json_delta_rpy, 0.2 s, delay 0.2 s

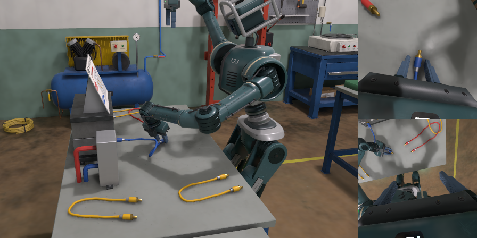R 347 -231 1368, 0 0 -100, 0 -100 0, 110. L 441 16 868, -35 -38 -86, -74 67 0, 36. Base. Camera 688 1404 1517, -21 -91 -36, -97 23 1

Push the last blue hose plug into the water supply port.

{"left": {"grip": 0.07}}
